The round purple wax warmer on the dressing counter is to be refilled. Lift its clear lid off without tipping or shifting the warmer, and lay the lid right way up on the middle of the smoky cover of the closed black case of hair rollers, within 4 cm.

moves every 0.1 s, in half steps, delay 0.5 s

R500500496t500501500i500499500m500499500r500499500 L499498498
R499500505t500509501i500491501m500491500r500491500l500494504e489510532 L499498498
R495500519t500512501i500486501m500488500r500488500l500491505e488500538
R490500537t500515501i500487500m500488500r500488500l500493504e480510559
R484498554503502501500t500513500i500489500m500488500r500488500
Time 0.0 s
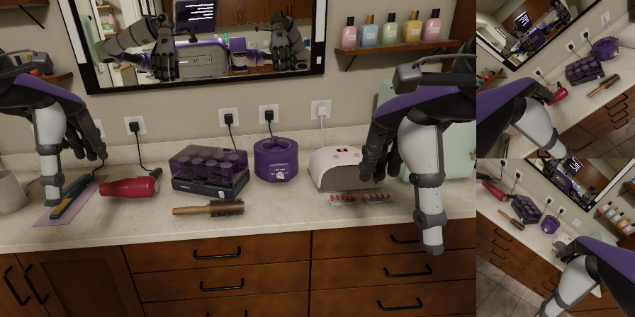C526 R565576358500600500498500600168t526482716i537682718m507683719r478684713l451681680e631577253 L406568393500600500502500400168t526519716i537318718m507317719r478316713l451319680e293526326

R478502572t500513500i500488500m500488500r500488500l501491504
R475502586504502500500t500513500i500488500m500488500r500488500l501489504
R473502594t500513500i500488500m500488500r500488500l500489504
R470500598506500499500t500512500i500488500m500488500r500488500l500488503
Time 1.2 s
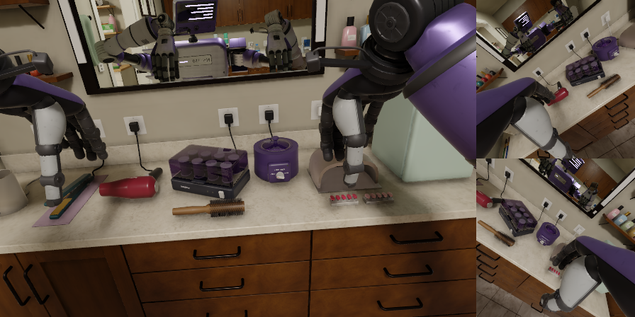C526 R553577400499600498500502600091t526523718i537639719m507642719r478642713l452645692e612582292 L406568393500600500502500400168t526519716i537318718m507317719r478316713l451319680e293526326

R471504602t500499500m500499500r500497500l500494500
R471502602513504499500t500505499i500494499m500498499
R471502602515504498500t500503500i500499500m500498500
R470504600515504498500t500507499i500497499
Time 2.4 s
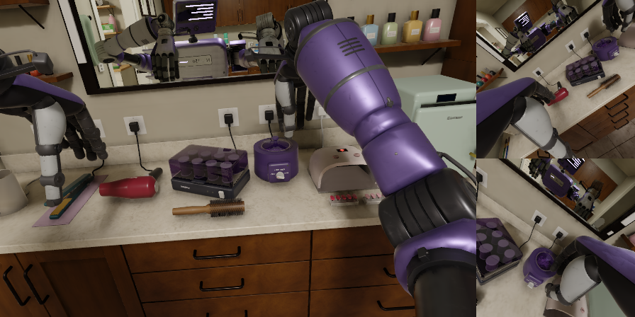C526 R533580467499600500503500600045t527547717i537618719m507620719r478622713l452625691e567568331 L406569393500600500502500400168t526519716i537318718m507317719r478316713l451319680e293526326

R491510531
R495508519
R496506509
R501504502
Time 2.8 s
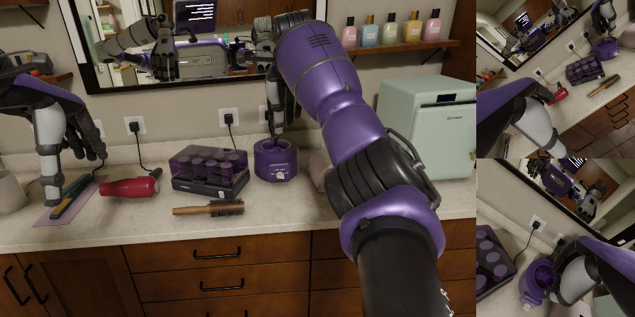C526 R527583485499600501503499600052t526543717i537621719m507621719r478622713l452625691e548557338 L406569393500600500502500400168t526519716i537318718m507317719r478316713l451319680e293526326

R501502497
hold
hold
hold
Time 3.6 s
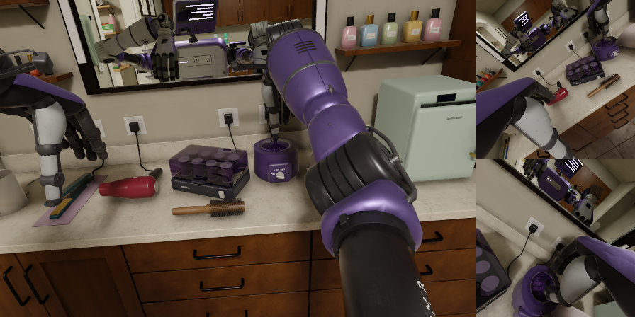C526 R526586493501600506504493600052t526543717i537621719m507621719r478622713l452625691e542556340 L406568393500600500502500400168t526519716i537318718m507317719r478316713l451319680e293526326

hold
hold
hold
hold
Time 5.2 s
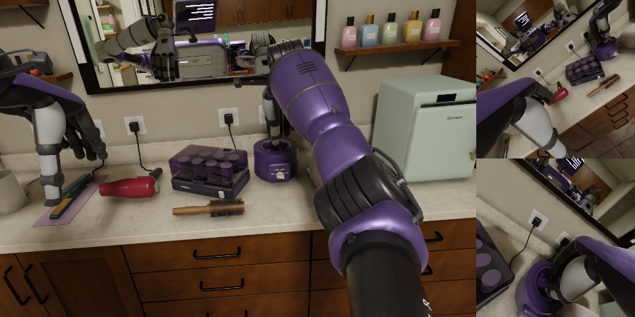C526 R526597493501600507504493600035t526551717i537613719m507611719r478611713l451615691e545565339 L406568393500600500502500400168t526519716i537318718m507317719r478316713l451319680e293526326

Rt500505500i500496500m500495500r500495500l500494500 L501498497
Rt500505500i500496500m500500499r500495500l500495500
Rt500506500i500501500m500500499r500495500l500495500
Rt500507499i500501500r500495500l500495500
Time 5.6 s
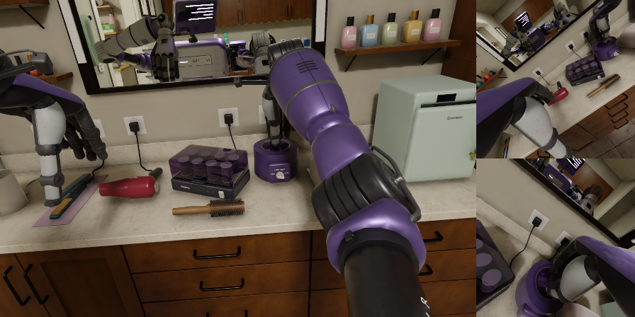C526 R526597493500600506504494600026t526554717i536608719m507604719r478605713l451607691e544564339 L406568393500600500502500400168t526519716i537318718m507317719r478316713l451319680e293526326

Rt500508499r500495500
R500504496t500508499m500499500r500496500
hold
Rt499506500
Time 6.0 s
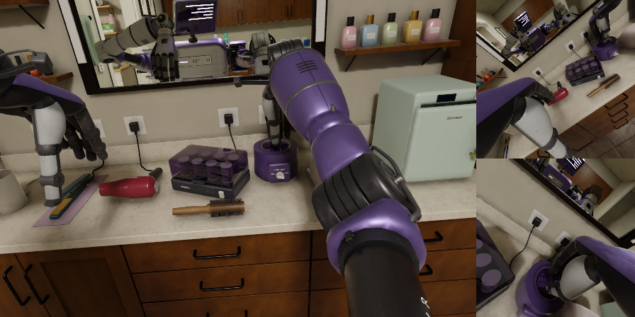C526 R526597493500600506504494600021t527556718i537605720m507602719r478598713l452599691e544564339 L406568393500600500502500400168t526519716i537318718m507317719r478316713l451319680e293526326

R500502496t500503499i500498499m500498499r500507500l500507500
R500494496t500507498i500495499m500497499
R499480494t500510496i500493498m500495498
R498456492t501512496
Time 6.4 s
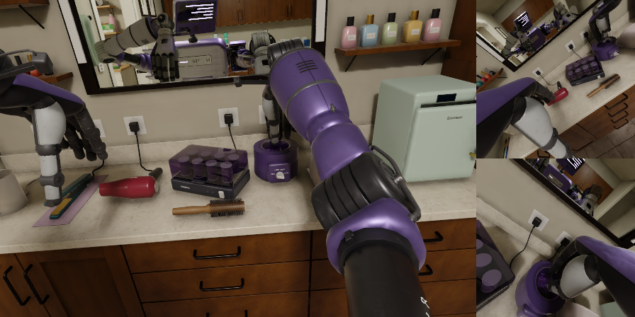C526 R526597493500600506504494600017t527562718i537607720m507603720r478593713l452595691e544564339 L406568393500600500502500400168t526519716i537318718m507317719r478316713l451319680e293526326

R489440490i500493498m500495498r500499500
R463444485
R434460479t500511497
R410482475
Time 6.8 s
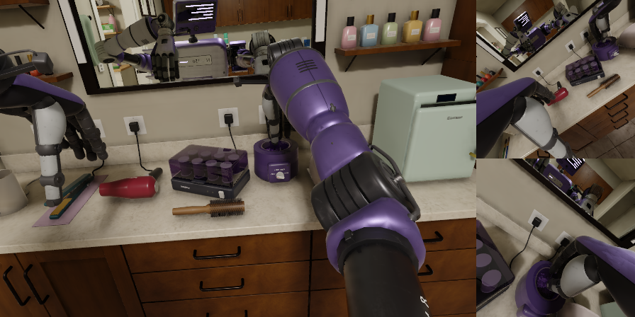C526 R526596493500600506504494600015t527563718i537606720m507603720r478599713l452601691e544564339 L406569393500600500502500400168t526519716i537318718m507317719r478316713l451319680e293526326

R398496471e449498512
R395500470
R395494470
R394496471
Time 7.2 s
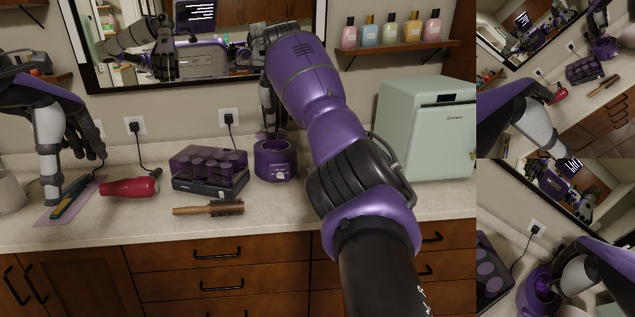C526 R521585492499600507504493600014t527564717i537606719m507602719r478598713l451602691e542558340 L406568393500600500502500400168t526519716i537318718m507317719r478316713l451319680e293526326

R394500471
R399502472
R406500473
R420504476
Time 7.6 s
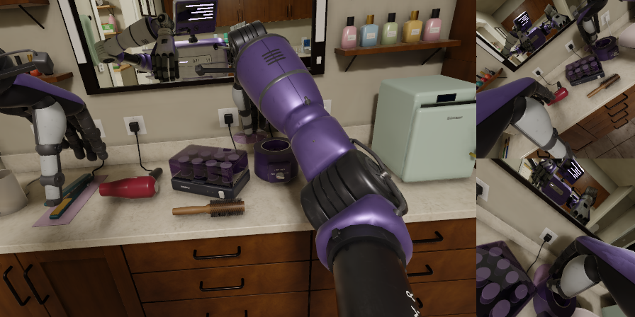C526 R501584486501600509505491599014t527564717i537605719m507602719r478598713l451602691e540563340 L406568393500600500502500400168t526519716i537318718m507317719r478316713l451319680e293526326

R436510480
R456516485498500501500
R469514488
R484506493
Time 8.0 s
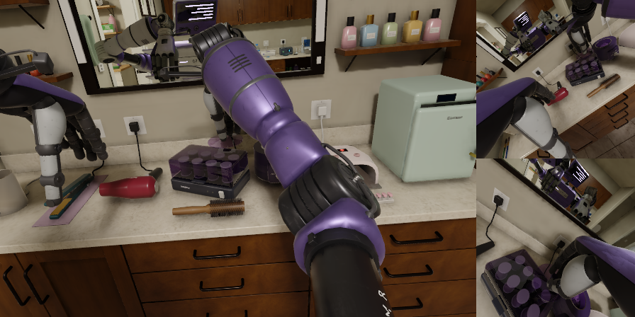C526 R479584480501600508505492600014t527564717i537605719m507602719r478598713l451602691e532565342 L406569393500600500502500400168t526519716i537318718m507317719r478316713l451319680e293526326

R495498496
hold
hold
hold
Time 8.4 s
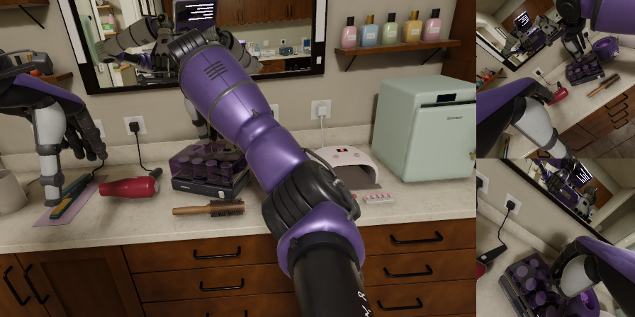C526 R467587477501600508505492600014t527564717i537605719m507602719r478598713l451602691e525567343 L406569393500600500502500400168t526519716i537318718m507317719r478316713l451319680e293526326

hold
hold
R501498495
hold
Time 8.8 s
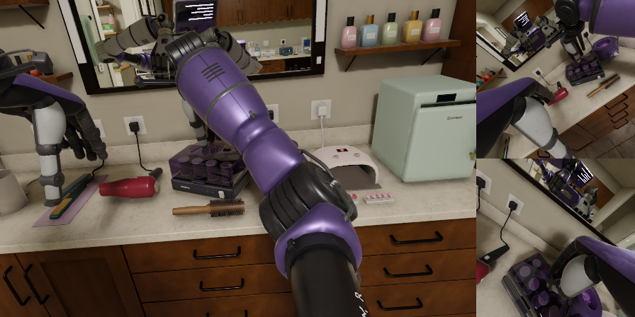C526 R465588477501600507505493600014t527564717i537605719m507602719r478598713l451602691e524568343 L406568393500600500502500400168t526519716i537318718m507317719r478316713l451319680e293526326

hold
hold
hold
R498508497
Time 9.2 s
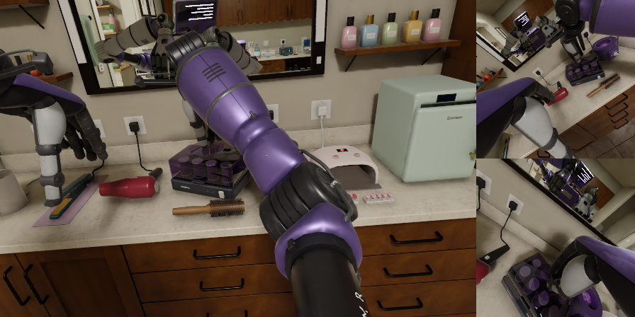C526 R465588477500600507505493600014t527564717i537605719m507602719r478598713l451602691e524568343 L406568393500600500502500400168t526519716i537318718m507317719r478316713l451319680e293526326

R500520496e487504501
R501526497
R501520497
R500514496
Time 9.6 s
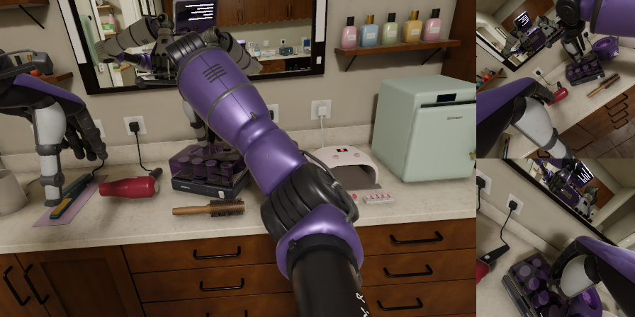C526 R465588477500600507505493600014t527564717i537605719m507602719r478598713l451602691e524569343 L406569393500600500502500400168t526519716i537318718m507317719r478316713l451319680e293526326

R498510497
hold
R500502496
hold
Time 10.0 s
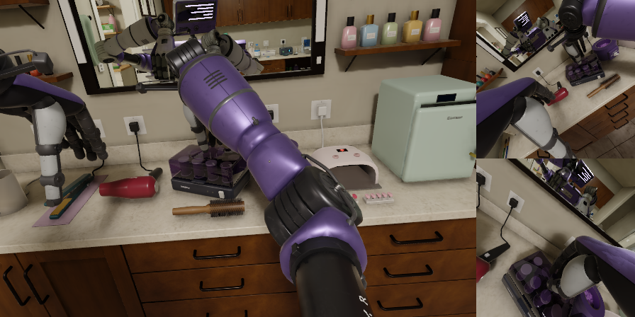C526 R466592477501600507505493600014t527564717i537605719m507602719r478598713l451602691e526570343 L406569393500600500502500400168t526519716i537318718m507317719r478316713l451319680e293526326

hold
Rt501508498i499495499m501496499
R500500496t500503499i500498499m500499499
Rt500499500i500501500m500501500r500501500l500501500
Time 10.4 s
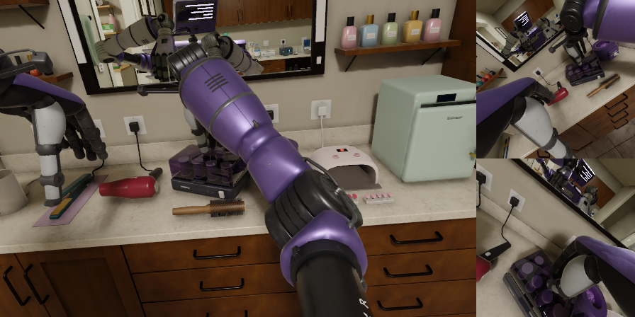C526 R465594477500600507505493600014t527564717i537606719m506603720r478598713l451602691e526572343 L406568393500600500502500400168t526519716i537318718m507317719r478316713l451319680e293526326

Rt500498500i500502500m500502500r500503500l500503500
Rt500496500i500503500m500503500r500504500l500504500
R499496498t500495500i500504500m500504500r500505500l500505500
R499488498t500484500i500511500m500512499r500512500l501512500
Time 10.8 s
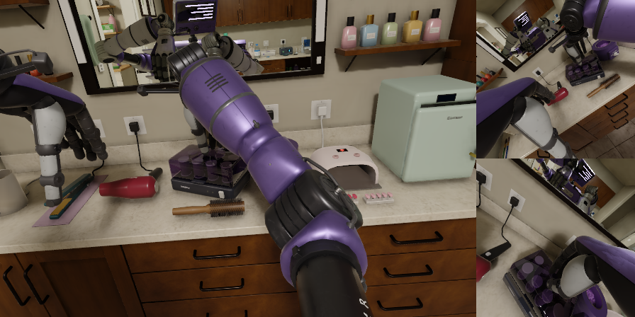C526 R465594476500600507505493600014t527564717i537606720m507603720r478598713l451602691e526572343 L406568393500600500502500400168t526519716i537318718m507317719r478316713l451319680e293526326

R500476496t500476500i500518500m500516499r500523500l501514500
R500454496t500474500i499522500m501516499r501518500l500523500
R499436491t500475500i499525500m501519500r500522500l501521500
R499420475t500476500i500526500m500520501r500526500l500529500
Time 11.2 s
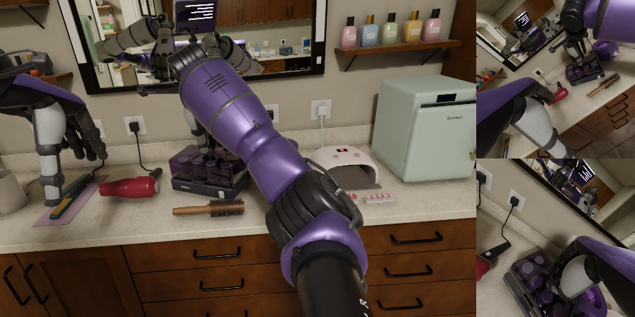C526 R465594476500600507505493600019t527562717i537609720m507606720r478601713l451606691e526572343 L406568393500600500502500400168t526519716i537318718m507317719r478316713l451319680e293526326

R500416453t500483500i500517500m500521501r499524500l500523499
R502428433i500506500m500516500r500515500
R502448422e520494498
R501468429t500499500
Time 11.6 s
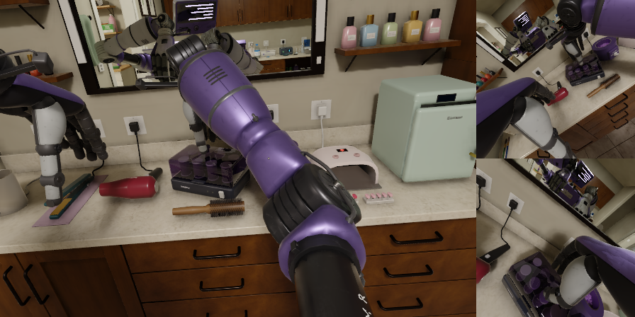C526 R466588476500600507505493600066t527535717i537631720m507624719r479623713l452627692e525569343 L406568393500600500502500400168t526519716i537318718m507317719r478316713l451319680e293526326

R501478448
R501486474
R501494490
hold
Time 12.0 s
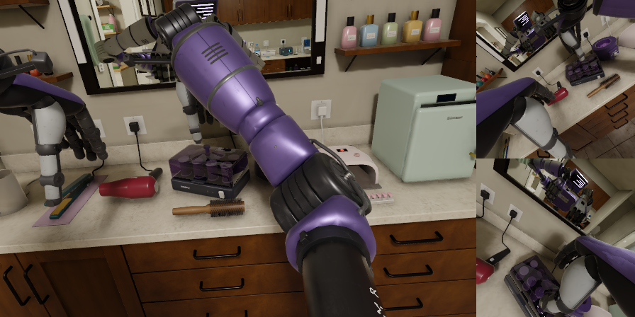C526 R465572466500600510505490599109t527515718i537651720m507649720r478650713l452654691e528564342 L406568393500600500502500400168t526519716i537318718m507317719r478316713l451319680e293526326

hold
hold
hold
hold
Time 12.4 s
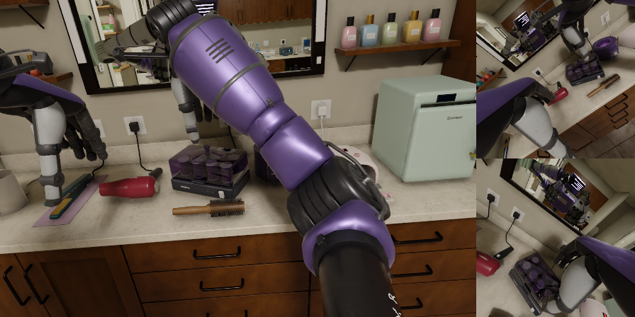C526 R466568456500600510505490599110t526514718i537650720m507650719r478651713l452654691e535566342 L406568393500600500502500400168t526519716i537318718m507317719r478316713l451319680e293526326

hold
hold
hold
hold
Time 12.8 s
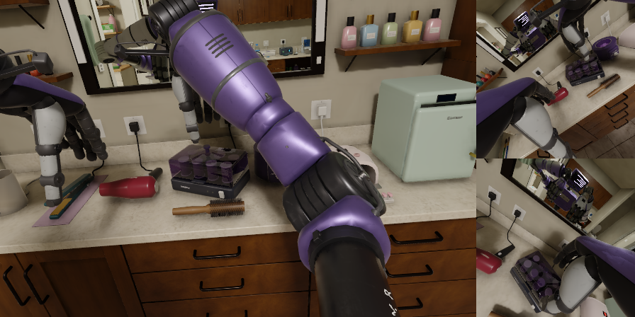C526 R466568456500600507505493600110t526514718i537650720m507650719r478651713l452654691e533564342 L406568393500600500502500400168t526519716i537318718m507317719r478316713l451319680e293526326

hold
hold
hold
hold
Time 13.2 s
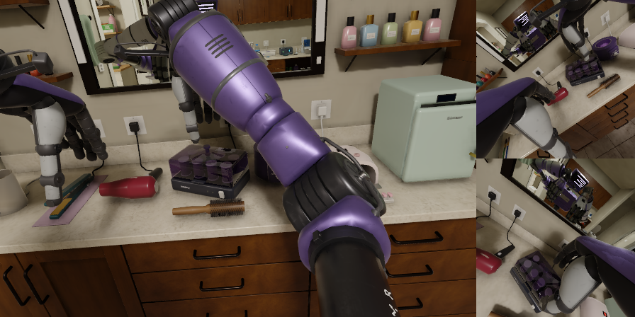C526 R466568456500600507505493600110t526514718i537650720m507650719r478651713l452654691e533564342 L406569393500600500502500400168t526519716i537318718m507317719r478316713l451319680e293526326

hold
hold
hold
hold
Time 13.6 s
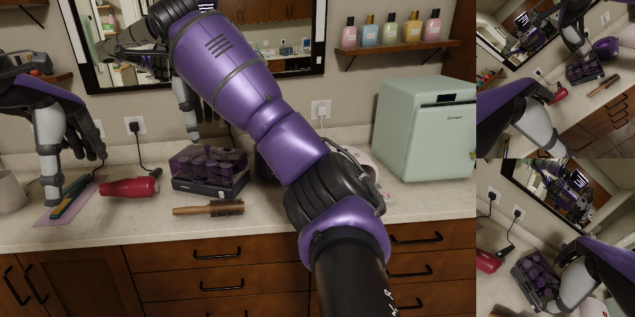C526 R466568456500600507505493600110t526514718i537650720m507650719r478651713l452654691e533564342 L406568393500600500502500400168t526519716i537318718m507317719r478316713l451319680e293526326

hold
hold
hold
hold
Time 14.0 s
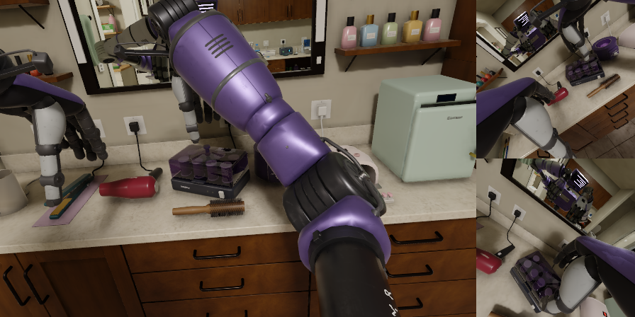C526 R466568456500600507505493600110t526514718i537650720m507650719r478651713l452654691e533564342 L406568393500600500502500400168t526519716i537318718m507317719r478316713l451319680e293526326

done
